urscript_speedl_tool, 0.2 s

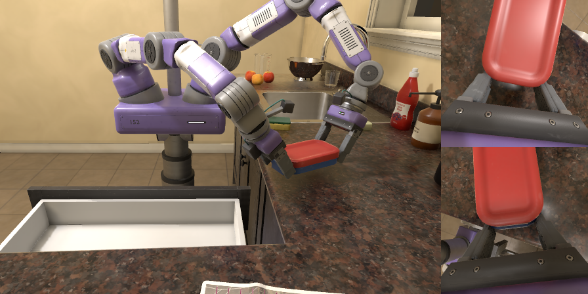R 150 344 665, 50 82 28, 49 0 -87, 71. L 300 345 746, -41 88 -24, -49 1 87, 72. Camera 1304, 1 41 91, 100 -2 0

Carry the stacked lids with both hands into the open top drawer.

speedl(in_tool([-0.075, -0.014, -0.055, -0.08, -0.01, 0.12]), a=5) # right
rq_move(65) # right
speedl(in_tool([0.077, 0.003, 0.045, -0.06, 0.00, 0.10]), a=5) # left
rq_move(67) # left
